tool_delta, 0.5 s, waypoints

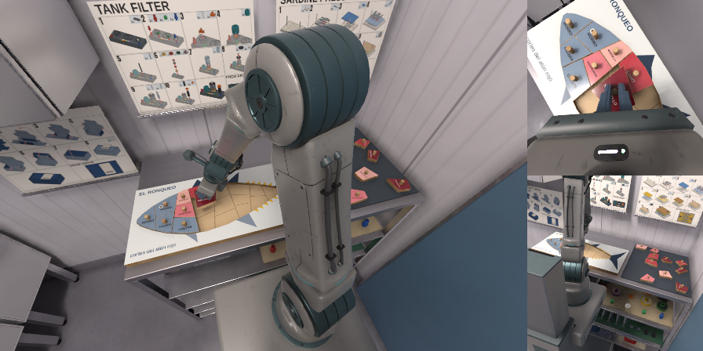R -202 558 410, -47 88 9, 19 0 98, 12. Base. Head -17 49. Camera 641, 0 75 66, 100 0 0

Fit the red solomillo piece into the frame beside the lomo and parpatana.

R502490517501501499489 B500500500
